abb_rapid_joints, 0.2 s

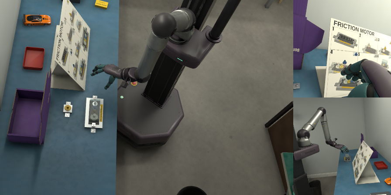R joints -1 52 -1 123 76 -57 19, 445 -175 148, 34 -31 -89, -5 -95 31, 79, tips 15 3 127, 21 97 127, 4 96 125, -12 100 122, -28 99 105. Torso joints 831. Base. Camera 1281 290 1730, -49 -13 -86, -55 81 20
MoveAbsJ [-0.5,52.5,-1.4,123.2,75.5,-56.6,19.2], vmax, fine, tool0;
g_MoveTo 78.6;
Set_thumb [15.1,3.1,126.6];
Set_index [21.2,97.5,126.7];
Set_middle [4.1,96.0,125.2];
Set_ring [-12.4,99.7,121.6];
Set_little [-28.0,98.5,105.4];
Set_torso [831.3];
Set_base [0.0,0.0,0.0];

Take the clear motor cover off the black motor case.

MoveAbsJ [0.8,50.8,-2.4,125.2,62.3,-52.2,20.1], vmax, fine, tool0;
g_MoveTo 78.9;
Set_thumb [15.1,0.7,125.2];
Set_index [21.1,97.8,126.1];
Set_middle [4.1,96.5,125.2];
Set_ring [-12.4,98.2,121.6];
Set_little [-27.1,98.8,105.3];
